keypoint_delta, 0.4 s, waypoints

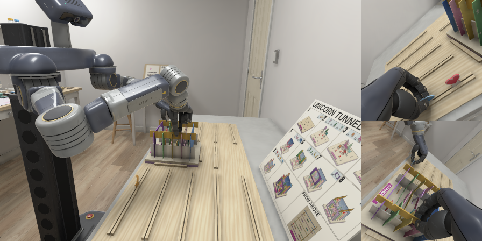R -11 270 739, 1 100 5, 17 -5 98, 0, tips 15 40 124, 24 52 125, 6 53 125, -10 43 56, -22 42 51. L -55 358 1074, 6 100 -1, -99 6 14, 0, tips 15 -40 124, 23 -53 125, 6 -53 125, -10 -40 61, -21 -40 56. Base. Camera 1197, 0 29 96, 100 -1 0

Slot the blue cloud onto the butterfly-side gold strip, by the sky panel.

R500500500499500495501500504t500496500i500504500m500504500r500499500l501500501 L500469497496500501505499500t501488496i499504498m500507497r500499496l500500497
